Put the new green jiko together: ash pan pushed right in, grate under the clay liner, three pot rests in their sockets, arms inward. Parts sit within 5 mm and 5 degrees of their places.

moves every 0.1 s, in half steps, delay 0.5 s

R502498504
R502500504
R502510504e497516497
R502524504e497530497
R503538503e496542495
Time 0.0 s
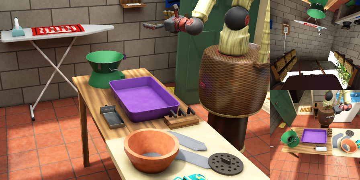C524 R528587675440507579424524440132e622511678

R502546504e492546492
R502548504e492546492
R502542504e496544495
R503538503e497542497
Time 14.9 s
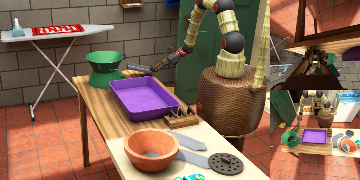C524 R544713828419557492509499400011e615580787

hold
R500494500
R501494497499500503500
hold
R500496500501496497500
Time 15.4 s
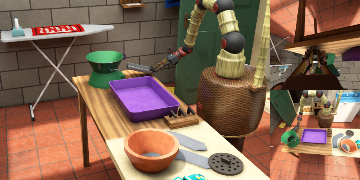C524 R544714828419557492509499400011e614581787

R494498502501490493500
R486500504503482488500
R482502503506476482500
R482502503507474480500
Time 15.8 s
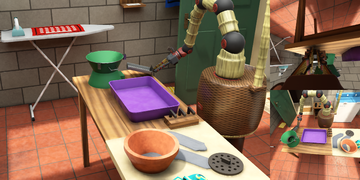C524 R543714828418557492509498400011e614581787

R484500503507476482500
R485498500505482487500
R484496498503488492500
R483494496
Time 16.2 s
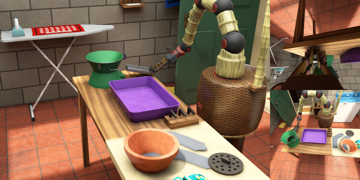C524 R541714828424563485518499402011e610580788

R483496492
R485496489
R483496490501500502500
R483496492
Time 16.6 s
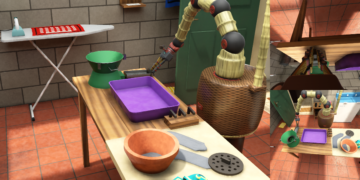C524 R537715829436573477534500406011e604579787

R481496491
R470496487
R455496480
R436496473500500500500
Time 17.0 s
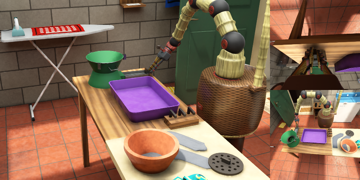C524 R533715828437574476535500406011e602579786

R424496469
R419496467
R419494467
R419494467
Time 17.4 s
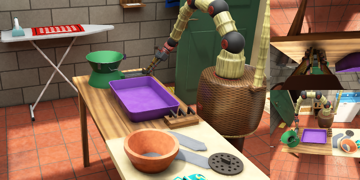C524 R527716825437574476535500406011e598580785

R424494469
R439496474
R460496482
R481494491
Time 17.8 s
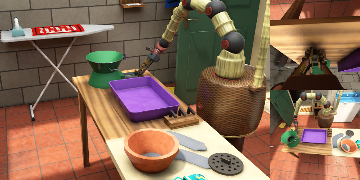C524 R511716819438575477535500406011e588581780

hold
hold
hold
hold
